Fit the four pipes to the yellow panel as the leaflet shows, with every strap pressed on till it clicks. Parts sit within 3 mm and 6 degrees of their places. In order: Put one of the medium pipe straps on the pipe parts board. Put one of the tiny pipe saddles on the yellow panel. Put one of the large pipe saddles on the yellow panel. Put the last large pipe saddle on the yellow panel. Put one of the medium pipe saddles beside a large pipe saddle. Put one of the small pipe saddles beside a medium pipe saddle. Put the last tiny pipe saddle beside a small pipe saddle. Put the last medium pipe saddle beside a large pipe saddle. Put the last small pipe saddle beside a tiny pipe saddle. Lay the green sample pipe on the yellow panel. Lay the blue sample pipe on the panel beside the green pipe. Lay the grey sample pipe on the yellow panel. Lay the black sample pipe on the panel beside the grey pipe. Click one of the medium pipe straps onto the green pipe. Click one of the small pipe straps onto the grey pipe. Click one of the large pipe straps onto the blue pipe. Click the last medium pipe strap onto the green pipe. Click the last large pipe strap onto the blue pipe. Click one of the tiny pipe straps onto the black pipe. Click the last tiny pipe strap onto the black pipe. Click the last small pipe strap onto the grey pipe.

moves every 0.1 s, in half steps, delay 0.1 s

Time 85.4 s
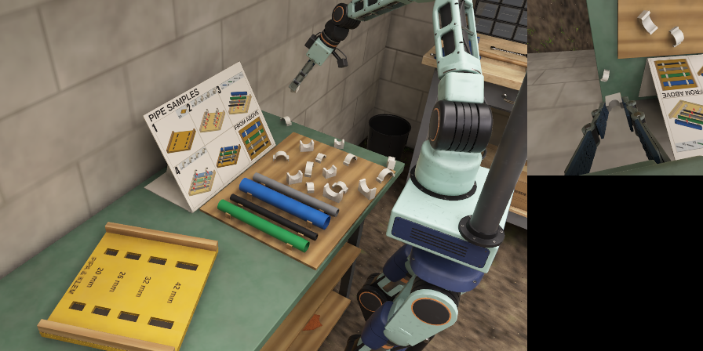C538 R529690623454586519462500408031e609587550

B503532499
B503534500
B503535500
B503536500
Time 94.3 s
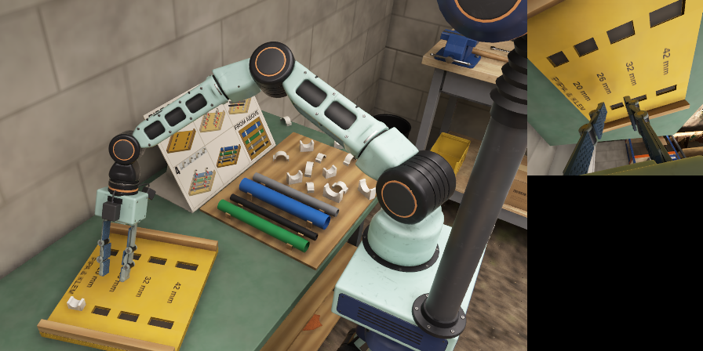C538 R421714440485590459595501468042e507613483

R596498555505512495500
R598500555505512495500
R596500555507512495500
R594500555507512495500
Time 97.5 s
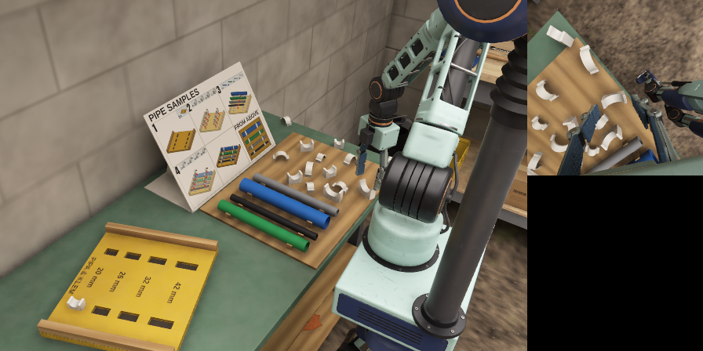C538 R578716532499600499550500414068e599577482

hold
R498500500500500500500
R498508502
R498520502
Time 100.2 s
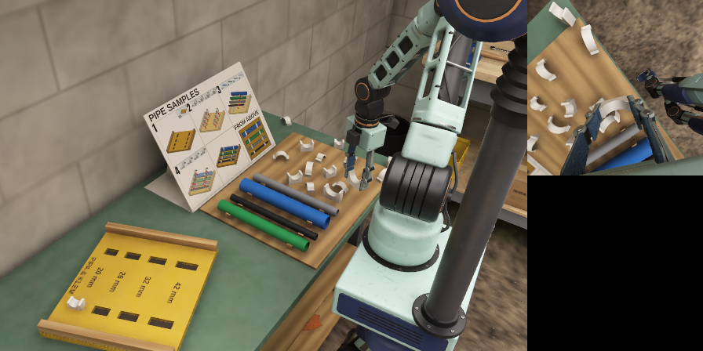C538 R565713527500600501555501417053e592573481

R405488451500486502500
R404492447498486502500
R404496445498486502500
R406498443500484500500
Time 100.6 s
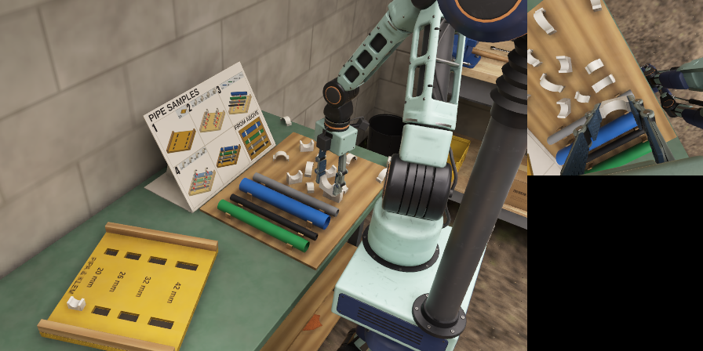C538 R544710515500600500564500423053e580568479

R405500441500484500500
R407500439500486502500
R411500438498486502500
R410500434498484502500
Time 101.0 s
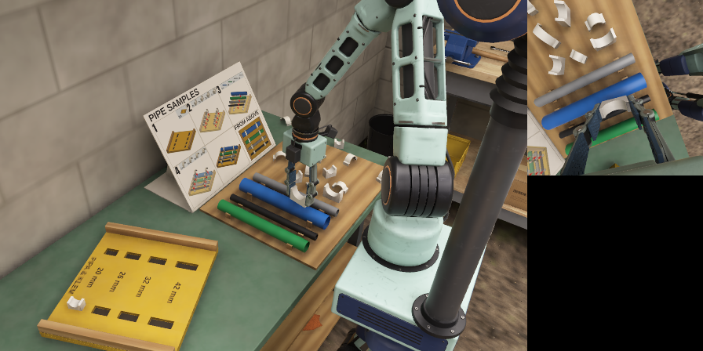C538 R524710502500600500572500431053e566567478

R412500434500484500500
R414500432500486500500e446506495
R417500429500486502500
R419500427500486502500
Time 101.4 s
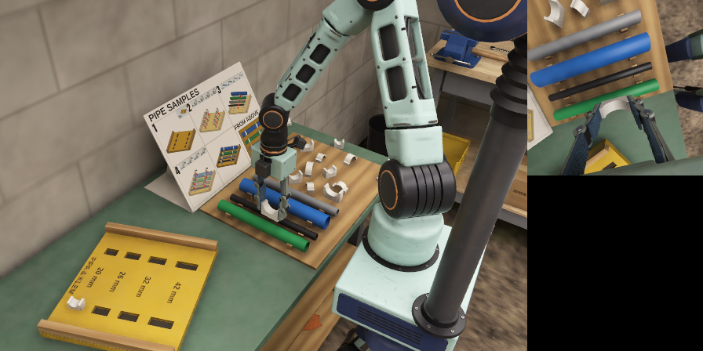C538 R505710487501600500580500440053e553568476

R420500425500484502500
R420500423498484500500
R422500422498486500500
R424500420500486502500
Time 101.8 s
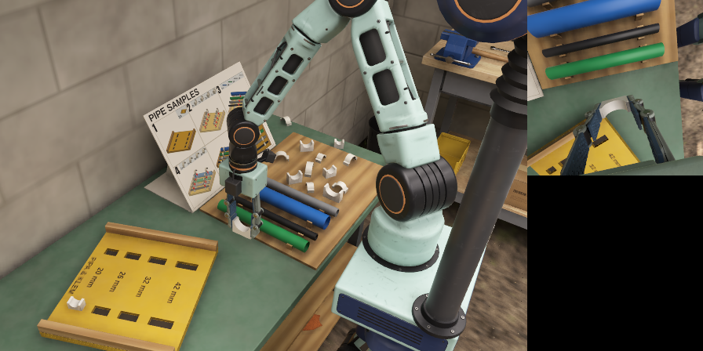C538 R488710470500600500586500449053e540570473

R427500418500484502500
R427500414500484502500
R430502413500486502500
R432504413500486500500
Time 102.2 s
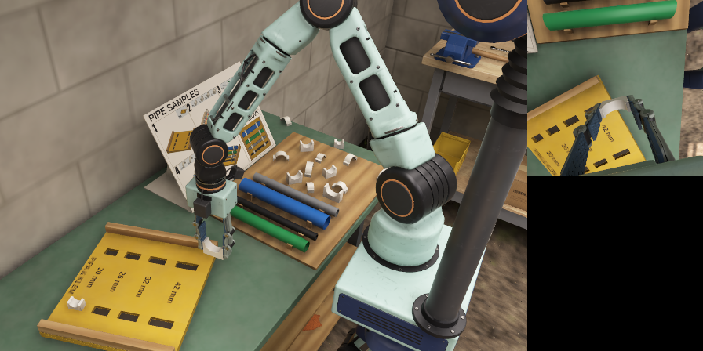C538 R472710452500600500591500459053e527573467

R434506412500486500500e439532477
R434510410500484502500e440534473
R438514410500484502500
R444520413500486502500
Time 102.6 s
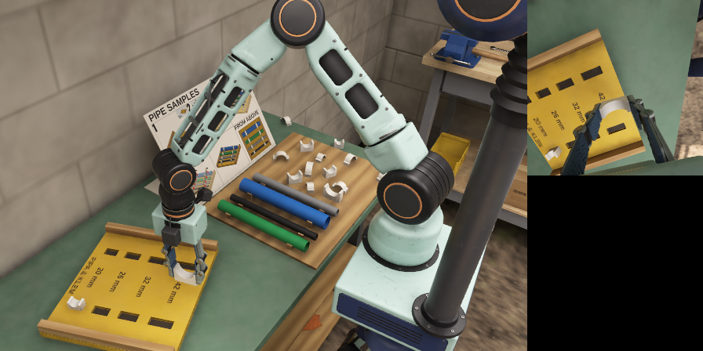C538 R458712433501600500595500470053e513580461

R452526425500488502500
R467534446498492502500
R481536468498496502500
R490522486500498502500
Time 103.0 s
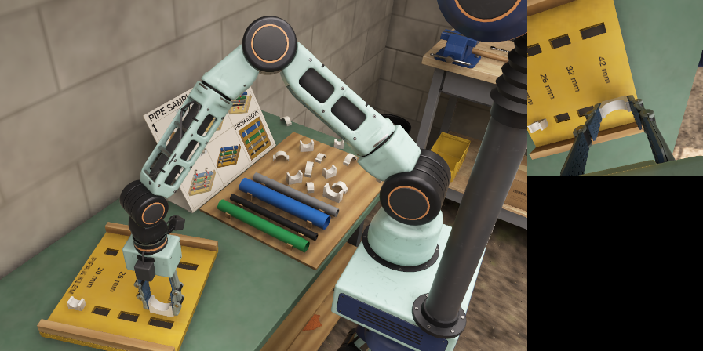C538 R448717416501600500598499478053e501588453

R497506495
hold
hold
hold
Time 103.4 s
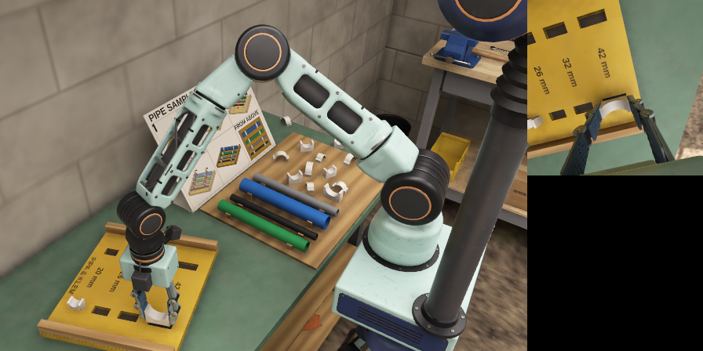C538 R447720414500600500598500479053e499590451

hold
R500506500
R500514500
R500512500
R500508500
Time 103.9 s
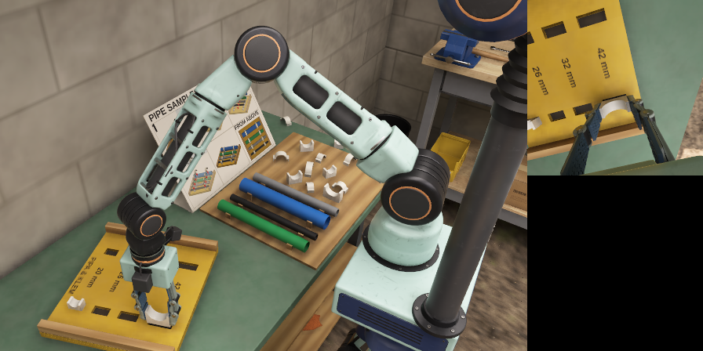C538 R447722414500600500598500479053e499591451

R500506500
R500508500
R500510500
R500512500
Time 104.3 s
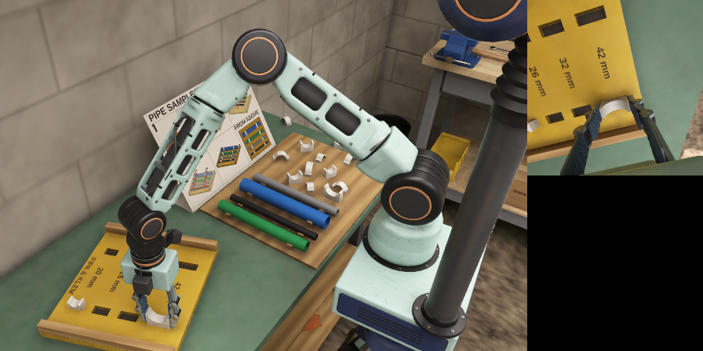C538 R447723414500600500598500479053e498592451

R500508500
R500504500
hold
hold
R500500500
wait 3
R500500500500500500515
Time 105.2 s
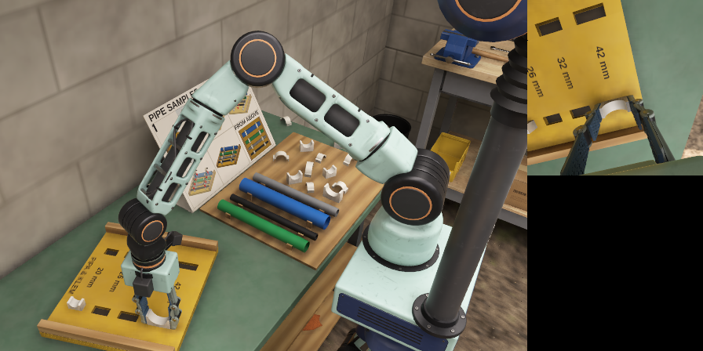C538 R447725414500600500598500479053e497593451

R500500500500500500508
hold
hold
R500492500
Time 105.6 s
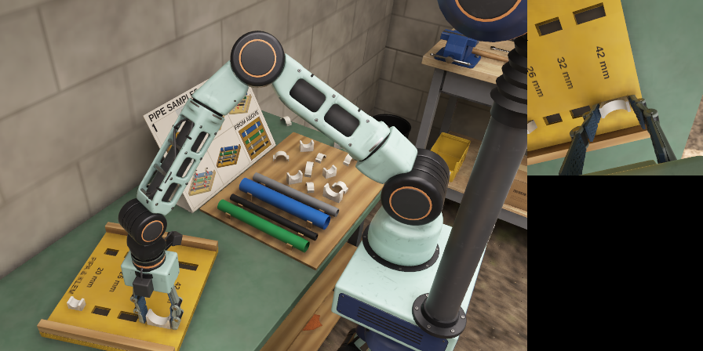C538 R447725414500600500598500479061e497593451

R500472500
R506458511
R523456534498504500500
R540464560498506500500
